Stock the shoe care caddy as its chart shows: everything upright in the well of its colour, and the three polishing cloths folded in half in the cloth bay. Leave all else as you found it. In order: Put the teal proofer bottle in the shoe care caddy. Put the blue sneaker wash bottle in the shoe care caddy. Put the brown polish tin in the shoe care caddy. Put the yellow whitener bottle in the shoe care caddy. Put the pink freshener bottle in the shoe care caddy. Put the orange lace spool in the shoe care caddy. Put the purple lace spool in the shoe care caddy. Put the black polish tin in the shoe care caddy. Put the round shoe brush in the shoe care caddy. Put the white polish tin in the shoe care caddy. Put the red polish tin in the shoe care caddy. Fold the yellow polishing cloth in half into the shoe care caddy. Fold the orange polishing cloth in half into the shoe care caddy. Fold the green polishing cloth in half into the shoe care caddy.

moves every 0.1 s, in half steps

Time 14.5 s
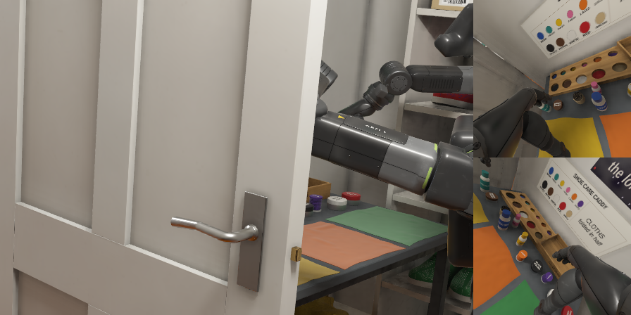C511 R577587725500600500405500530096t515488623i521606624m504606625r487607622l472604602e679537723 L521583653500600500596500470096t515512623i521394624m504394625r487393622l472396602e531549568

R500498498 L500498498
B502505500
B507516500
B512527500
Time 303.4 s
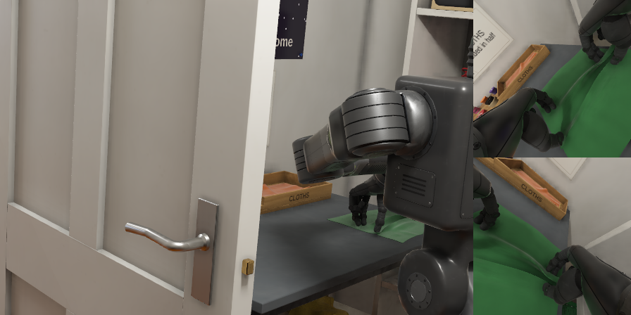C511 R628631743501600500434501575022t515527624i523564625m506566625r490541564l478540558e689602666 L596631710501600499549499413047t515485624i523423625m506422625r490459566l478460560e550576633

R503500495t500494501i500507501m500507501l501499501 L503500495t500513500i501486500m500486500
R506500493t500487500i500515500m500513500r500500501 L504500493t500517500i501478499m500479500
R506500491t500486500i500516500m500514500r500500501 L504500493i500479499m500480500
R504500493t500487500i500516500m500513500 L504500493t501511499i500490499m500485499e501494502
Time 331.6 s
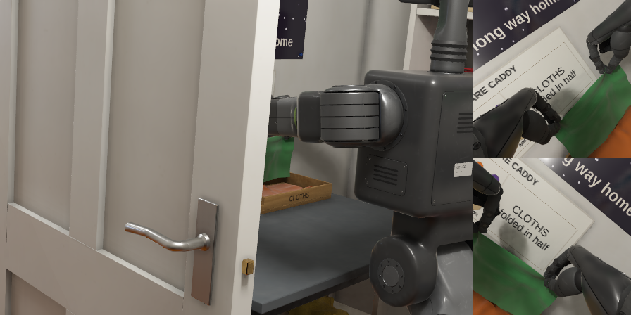C511 R543591794454583531431444547000t515537625i524547625m508549625r490543556l478542550e627582709 L513591760474584548540555426000t516466623i523455624m506456623r490457556l478458551e515558641

R482492514503490503500 L483492510503500503500
R485496513503490503500 L483494510
R486500509501492502500 L486498507503500503500
R488500506501494502500 L488500506
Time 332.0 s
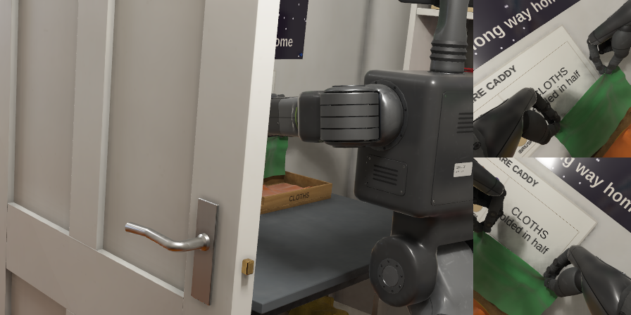C511 R540590797450582529429442541000t515537625i524547625m508549625r490543556l478542550e622576710 L510590763473583550539556427000t516466623i523455624m506456623r490457556l478458551e517558643

R491500502501496502500 L491502502
R494502501501496502500 L491500502
L496500499
hold
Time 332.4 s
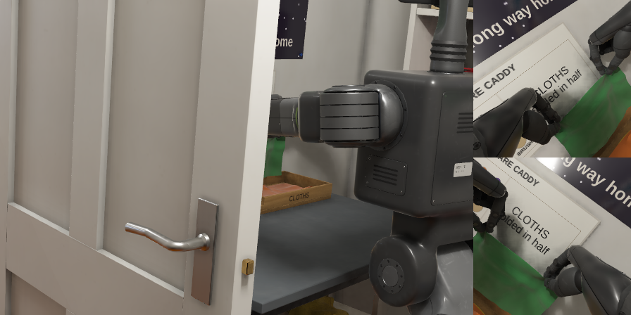C511 R538591798448581528429441539000t515537625i524547625m508549625r490543556l478542550e619573710 L509591764473582550539557428000t515466623i523455624m506456623r490457556l478458551e518558643

R501496496
hold
hold
hold
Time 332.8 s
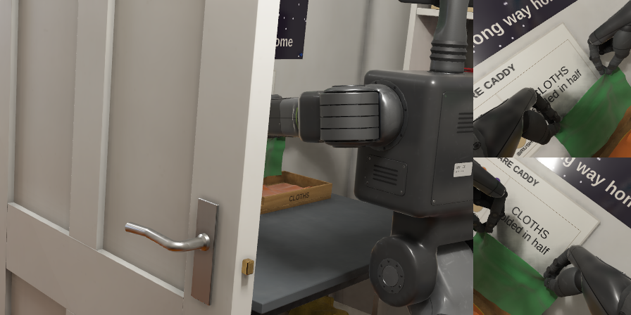C511 R538591798448581528429441539000t515537625i524547625m508549625r490543556l478542550e619573710 L509591764473582550539557428000t515466623i523455624m506456623r490457556l478458551e518558643

hold
hold
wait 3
R501500494 L501500496
R503504495 L501504494
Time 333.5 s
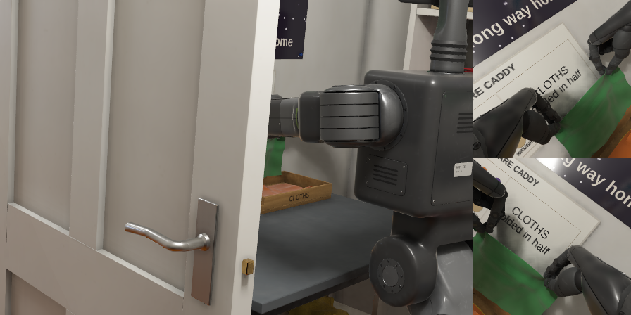C511 R538591798448581528429441539000t515537625i524547625m508549625r490543556l478542550e619573710 L509591764473582550539557428000t515466623i523455624m506456623r490457556l478458551e518558643

R503508495 L504508493
R503510495 L504508493e500498500
R504514493 L504512493
R506514491 L504512493
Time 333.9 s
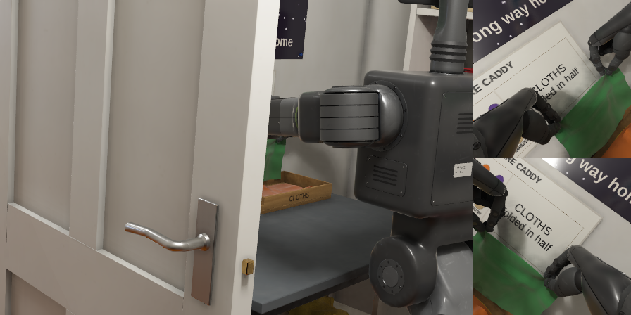C511 R539594798448581528429441539000t515537625i524547625m508549625r490543556l478542550e620575710 L510594763473582550539557428000t515466623i523455624m506456623r490457556l478458551e518559643

R511512488 L507512489
R514512485 L509510486
R516510483500502498500 L512510482
R517508481 L514508483
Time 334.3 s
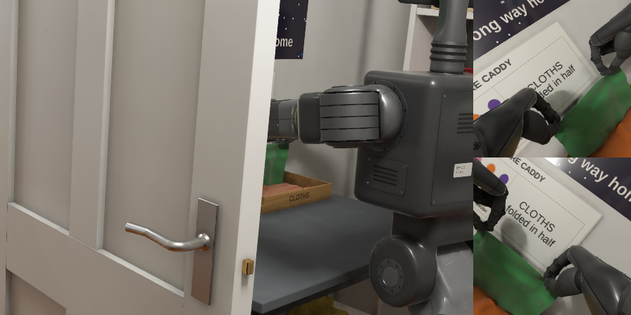C511 R542597796449581528429442539000t515537625i524547625m508549625r490543556l478542550e623580709 L512597761473582550539557428000t516466623i523455624m506456623r490457556l478458551e517560642

R517506481 L516506483
R517506481 L514506483499500498500
R517506481498500500500 L514506483
R517506481499502498500 L514506483
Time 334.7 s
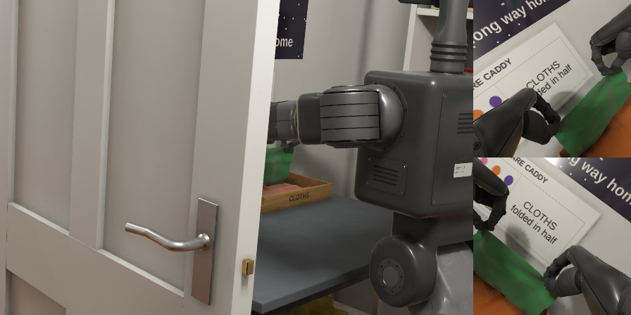C511 R545599793449582528429442540000t515537625i524547625m508549625r490543556l478542550e628585707 L515598759474583550539556427000t516466623i523455624m506456623r490457556l478458551e515562641

R514506483 L516510483498500500500
R514510485 L514512485
R511512486498502500500 L509512488498500500500
R509512490 L507512489
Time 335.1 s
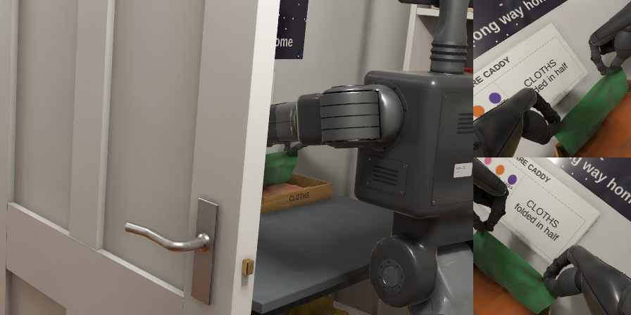C511 R547602790451582528429443542000t515537625i524547625m508549625r490543556l478542550e632589706 L517601757474583549540555427000t516466623i523455624m506456623r490457556l478458551e514564640

R506510491499502498500 L506512491498500500500
R504508493 L506510493
R504506493 L504506493
R504506493 L501504494
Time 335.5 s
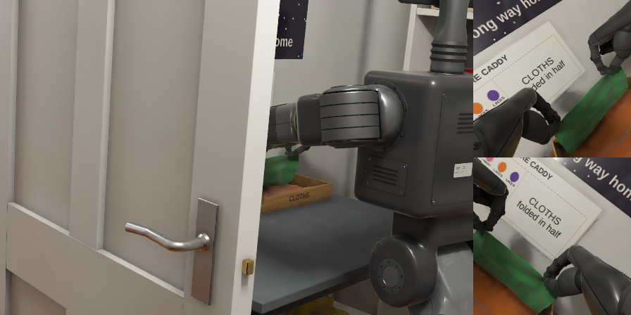C511 R548604790452583528429444542000t515537625i524547625m508549625r490543556l478542550e633591705 L518603756474584548540555426000t516466623i523455624m506456623r490457556l478458551e514565640

L501502494
hold
hold
hold
R498492500 L496494499
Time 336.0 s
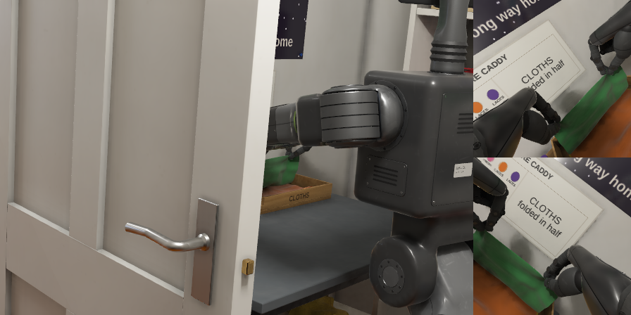C511 R548604789452583528429444542000t515537625i524547625m508549625r490543556l478542550e633591704 L518604755474584548540555426000t516466623i523455624m506456623r490457556l478458551e514565639

R496490501 L494490501
R494486501 L493486503
R493486503 L491486504
R491482504 L488486506
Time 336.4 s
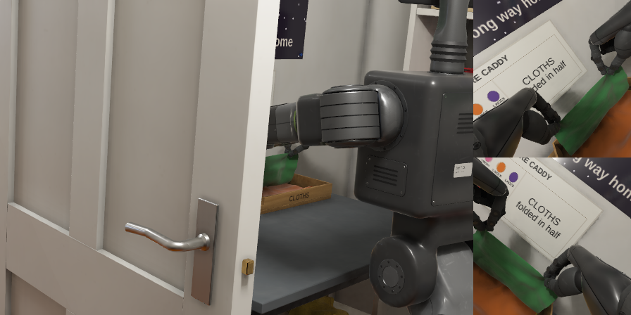C511 R548603790452583528429444542000t515537625i524547625m508549625r490543556l478542550e632590705 L517602756474584548540555426000t516466623i523455624m506456623r490457556l478458551e514564640

R488484507 L486486509
R486488509 L483488510
R483492510 L483492512502500500500
R483498510 L481498512
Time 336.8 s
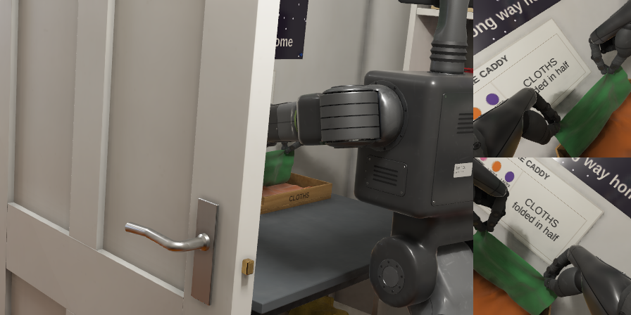C511 R545601792452583528429444542000t515537625i524547625m508549625r490543556l478542550e629586707 L514600759474584548540555426000t516466623i523455624m506456623r490457556l478458551e516563641

R486502509 L483502510504500501500
R491506504 L488506506
R496508501 L496510501
R500510498 L499510498
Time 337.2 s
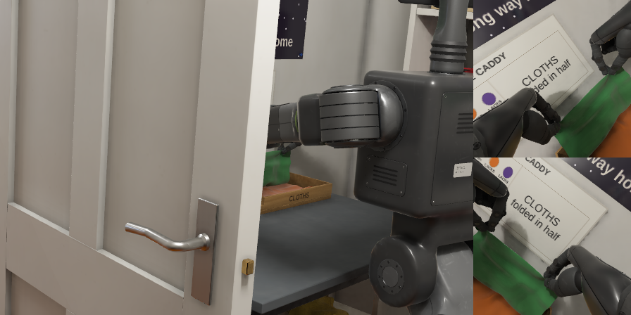C511 R543602794452583528429444542000t515537625i524547625m508549625r490543556l478542550e625584707 L512602761474583549539556427000t516466623i523455624m506456623r490457556l478458551e518564642

R500508498 L500510498
R501504496
hold
L499498496
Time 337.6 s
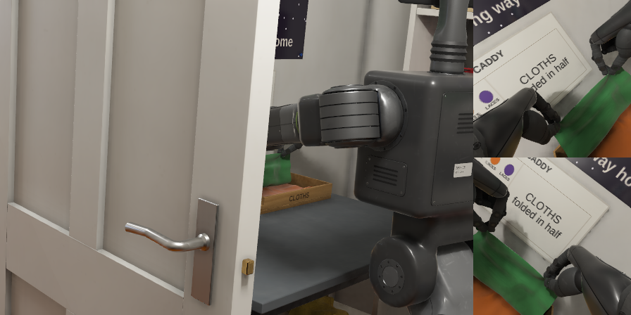C511 R543604794452583528429444542000t515537625i524547625m508549625r490543556l478542550e625585707 L512604762473583549539556427000t516466623i523455624m506456623r490457556l478458551e519565642

hold
hold
R501498494 L501498494e501494502
R504502493500502498500 L504502493
R509504490 L507504489498500500500
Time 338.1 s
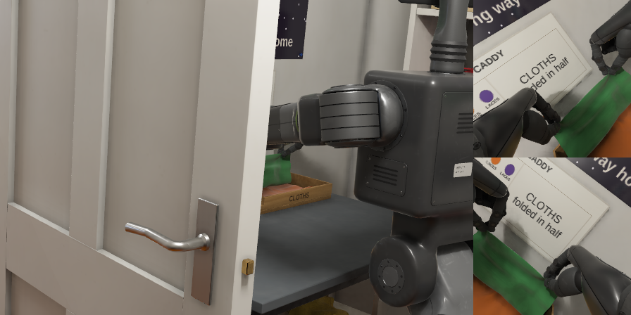C511 R543604794452583528429444543000t515537625i524547625m508549625r490543556l478542550e626585707 L512604761473583550539556427000t516466623i523455624m506456623r490457556l478458551e519564642

R509506488 L509508488
R511508486 L511510486
R511512486498502500500 L511512486
R514512485499502498500 L514514485498500500500
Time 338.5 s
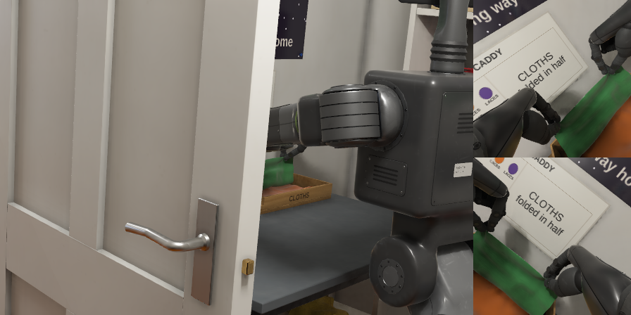C511 R545607792453583529429445543000t515537625i524547625m508549625r490543556l478542550e629588705 L514607759474583549539555427000t516466623i523455624m506456623r490457556l478458551e518566641

R517516481499502498500 L514514483
R517514481499502498500 L517518481497500497500
R519516482497504495500 L517518481497500497500
R517514481497504495500 L516516483495500497500
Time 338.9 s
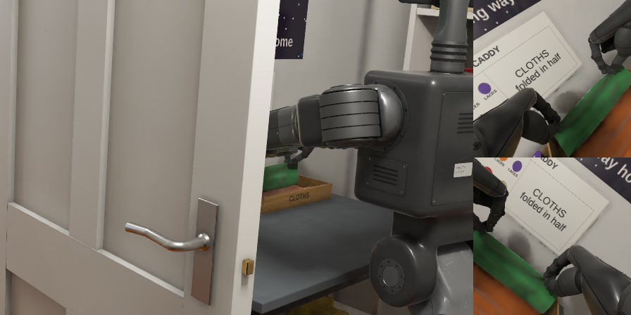C511 R548610789455585528429447545000t515537625i524547625m508549625r490543556l478542550e633592703 L517610756475585547540553426000t516466623i523455624m506456623r490457556l478458551e517568640

R517516481497504495500 L516516483495500497500
R517518481497504495500 L517516481495500497500
R517514481497504495500 L517516481495500497500
R517516481497504493500e524512495 L517516481495500497500
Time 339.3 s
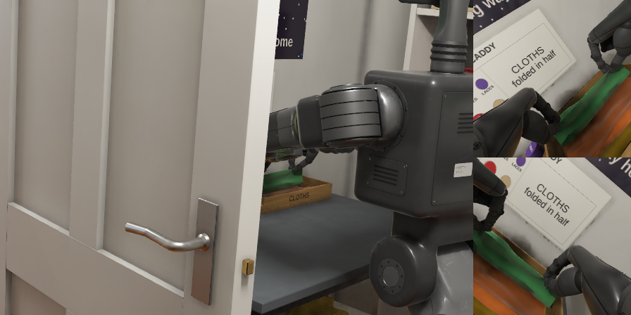C511 R552614786459587528428450549000t515537625i524547625m508549625r490543556l478542550e637596701 L521614753476587544541550424000t516466623i523455624m506456623r490457556l478458551e516570639

R517514481497504493500e522510495 L516516483495500497500e502502500
R516514483496506493500 L518516484493500496500
R516512483495506495500 L516512485493498496500
R514512485495504495500 L514512485493498496500
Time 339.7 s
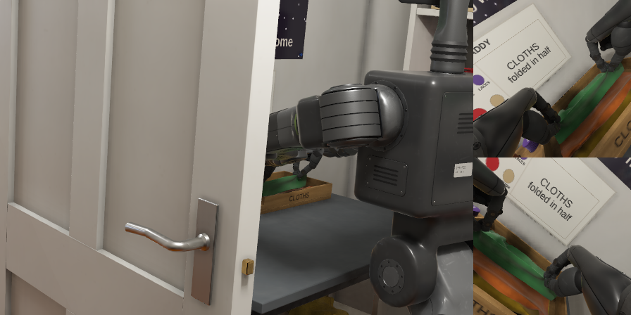C511 R555617783463589527428455553000t515537625i524547625m508549625r490543556l478542550e640598700 L524618751478589540543545422000t516465623i523455624m506456623r490457556l478458551e516570639

R514510485495502495500 L511510486495498497500
R511506488497502495500 L511508488495500497500
R509506488497504495500 L509506490
R506504491 L506504491496500499500
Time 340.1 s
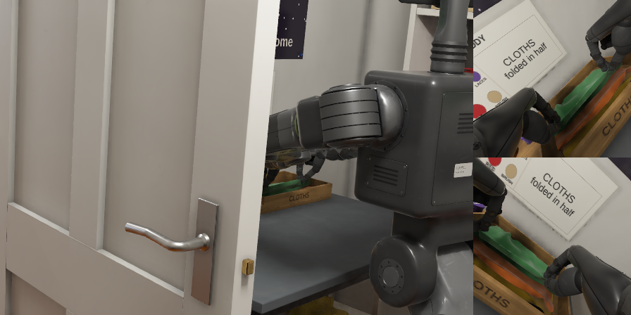C511 R558620781467591525428458555000t515537625i524548625m508549625r490543556l478542550e642599699 L526620749480591536544542420000t516465623i523455624m506456623r490457556l478458551e516571639

R504502493499502498500 L504502493498498500500
hold
R501498496
hold
hold
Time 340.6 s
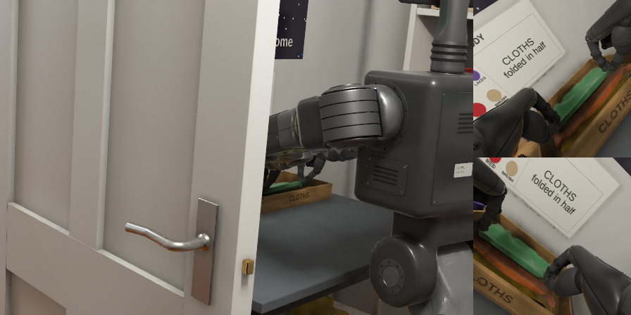C511 R558620780468591525428460556000t515537625i524548625m508549625r490543556l478542550e643600698 L527621748480591535545541420000t516465623i523455624m506456623r490457556l478458551e517571639

Rt502524491i497493497m497492495r500500501l500500501 Lt502483494i498506497m499505497r499500501
Rt501510496i499503500m498502498r500499504l501498503 L501498496t501493497i501495500m500493500r499501502l500501501
Rt500495499i500514501m499514500r500498508l501498506 Lt500504500i502481503m500483501r500502505l500501504
Rt500488499i501517501m500517500r500498505 Lt499508501i501479501m500479502r500503508l501502505
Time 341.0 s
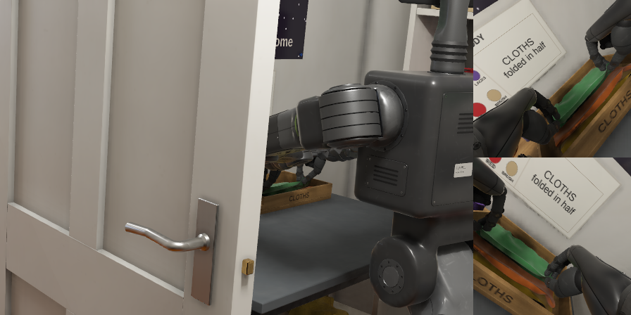C511 R559620780468591525428460556002t515538624i523555625m506556625r490541561l478540555e643600698 L527621748480591535545541420004t516465623i524445626m506446623r490458559l478459553e517571639

Rt500485500i500518500m500517501l500499503 Lt498512502i500482501m499480502
Rt500490501i500510500m500508501r500500502l500500502 Lt499507501i499491499m500490501l500501502
Rt500497500i500503499m500503500r500500502 Li500497500r500500502l500500502
Ri500499500 Lr500500502
R501496496t500501500r500500502l500500502
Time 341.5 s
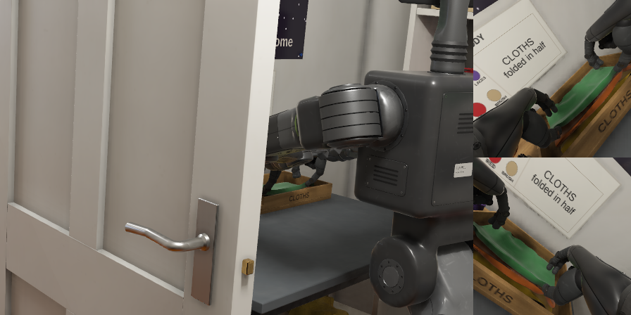C511 R559620780468591525428460556026t515526624i524568625m506568625r490541564l478540558e643600698 L527621748480591535545541420027t515474624i524432626m506432625r490460565l478460557e517571639

Rr500500502 L501498496i500501500l500500502
R501498496 L501498494
R501498496l501500501
R501498494l501499501 L503498495l501501501
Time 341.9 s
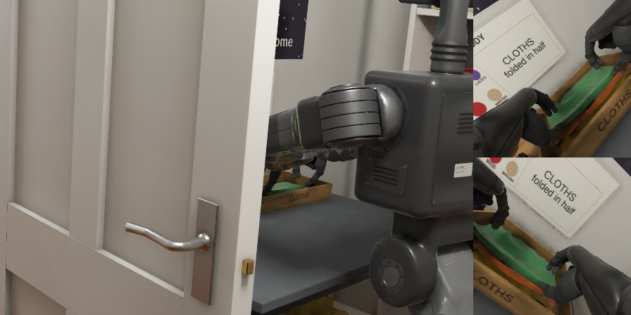C511 R559620780468591525428460556026t515526624i524567625m506568625r490541566l478540559e643600698 L527621747480591535545541420027t515474624i524433626m506432625r490460566l478460559e516572639

hold
R503498497 L505498495
R503498497 L503498495
hold
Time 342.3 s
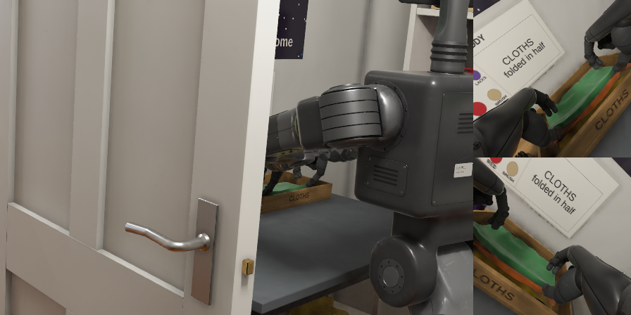C511 R559621780468591525428460556026t515526624i524567625m506568625r490541566l479539560e643600698 L528621747480591535545541420027t515474624i524433626m506432625r490460566l479461560e516572639

L501498494
hold
hold
L499496498
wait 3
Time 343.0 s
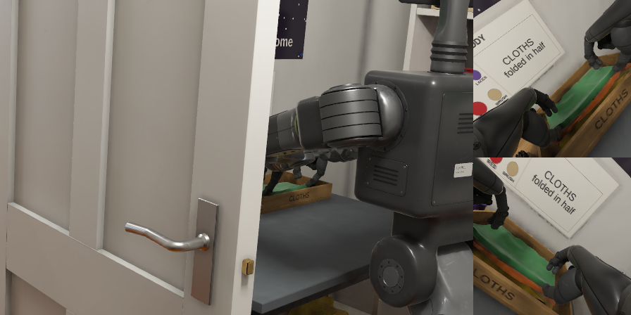C511 R559621780468591525428460556026t515526624i524567625m506568625r490541566l479539560e644600698 L528621747480591535545541420027t515474624i524433626m506432625r490460566l479461560e516572638

R501492496 L501494496
R503490495 L504490493499500498500
R506486493499500498500 L504486491
R506484491 L505484489497500497500
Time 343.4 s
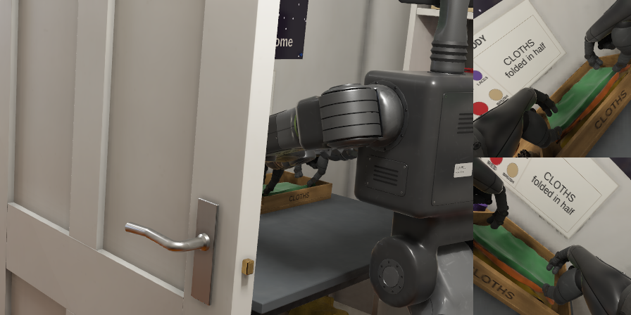C511 R560619779469592524427461556026t515526624i524567625m506568625r490541566l479539560e644600698 L529619746481592535545540420027t515474624i524433626m506432625r490460566l479461560e515571638

R507478489497500495500 L507480487
R509478488497500495500 L508478485496500499500
R509474486497500495500 L508476483495500497500
R512474484497500495500 L510474482495500497500e488480499
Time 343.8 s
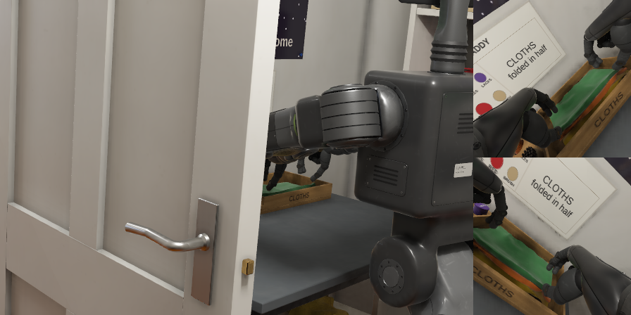C511 R562615777471593522426464557026t515526624i524567625m506568625r490541566l479539560e646599699 L530616743482593532546536419027t515474624i524433626m506432625r490460566l479461560e513570638

R511472480495500495500 L513472478495500497500
R512470476496500493500 L514472475493500496500
R513470472496502493500 L515472473493498496500
R513472472496502493500 L513472470493498496500
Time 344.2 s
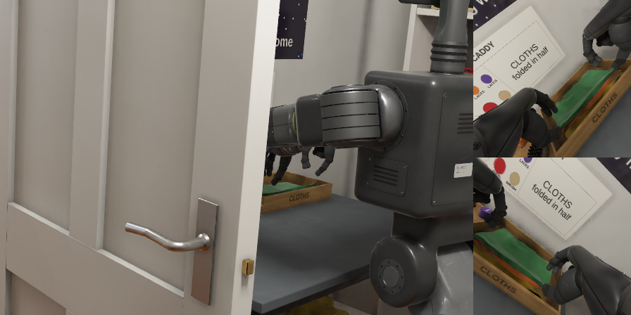C511 R564610773476595520425469559026t515526624i524567625m506568625r490541566l479539560e648598700 L533611739484595528547532418027t515474624i524433626m506432625r490460566l479461560e511566637

R512474474495502495500 L515472473493500496500
R512474476495500495500 L512474476493500496500
R509478478495500495500 L511478480495500497500
R506480481497500495500 L509482479495498497500
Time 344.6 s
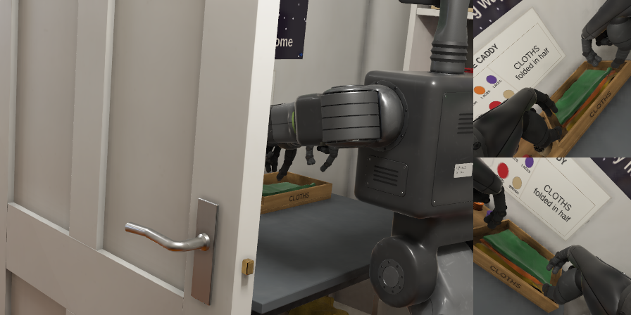C511 R567606768479596517425473560026t515526624i524567625m506568625r490541566l479539560e650597700 L536607734486596524548527417027t515474624i524433626m506432625r490460566l479461560e509564636

R506484483497500495500 L508484481
R506484485 L508486485497500497500
R505488487497500497500 L507486489
R504490491 L504488491498500500500
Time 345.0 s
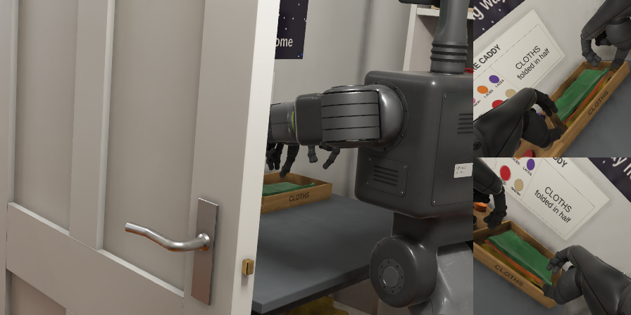C511 R568604766481597515424476560026t515526624i524567625m506568625r490541566l479539560e651597701 L537604732488597522549525416027t515474624i524433626m506432625r490460566l479461560e508563636

R501494494
hold
hold
hold
B496500505
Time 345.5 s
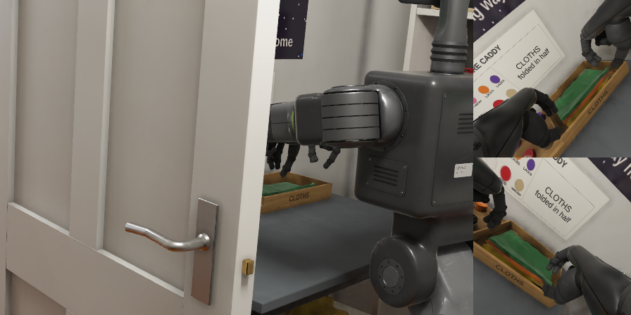C511 R568604766481597515424476560026t515526624i524567625m506568625r490541566l479539560e651596701 L537604732487597521549525416027t515474624i524433626m506432625r490460566l479461560e508563636

B489500515
B480500527
B472499537
B464499547
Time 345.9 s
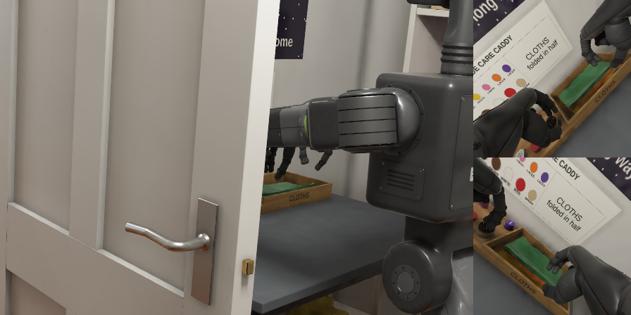C511 R560604756480597513419476554026t515526624i524567625m506568625r490541566l479539560e649596698 L532604719486597520555524420027t515474624i524433626m506432625r490460566l479461560e510563624

B457498557
R501496496 B452498564
B447497571
B443496577
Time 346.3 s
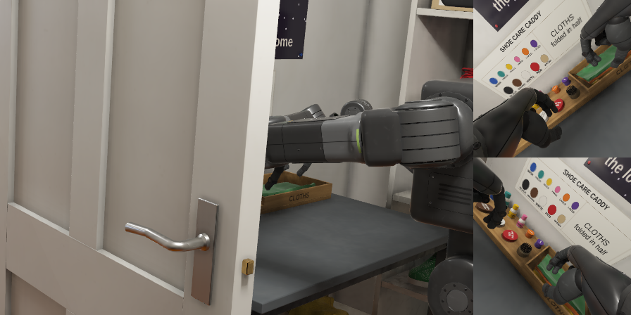C511 R545604730478597509411476538026t515526624i524567625m506568625r490541566l479539560e643596691 L524604688482597517570524432027t515474624i524433626m506432625r490460566l479461560e520563593

B440496581
B437496584
B437496584
B438495583
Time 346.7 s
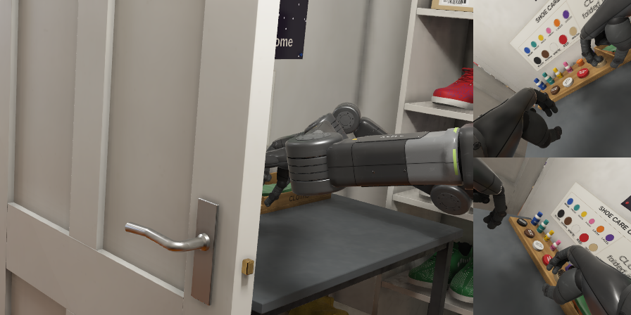C511 R533604694476597504404476516026t515526624i524567625m506568625r490541566l479539560e638596679 L524604649479597512583525451027t515474624i524433626m506432625r490460566l479461560e541563556

B439495582
B442496579
B446497573
B451498565
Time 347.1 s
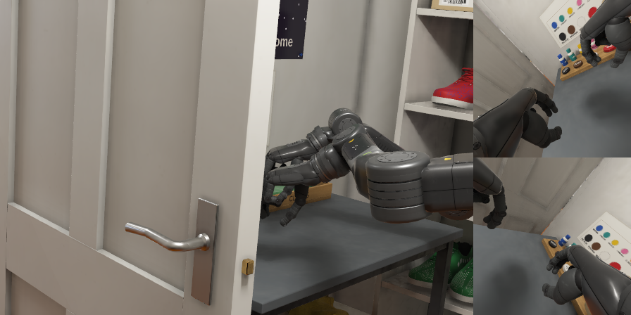C511 R531604659476597498403476494026t515526624i524567625m506568625r490541566l479539560e635596668 L531604613476597507592525470027t515474624i524433626m506432625r490460566l479461560e569563526

B457498557
B464498548
B471499539
B479500528
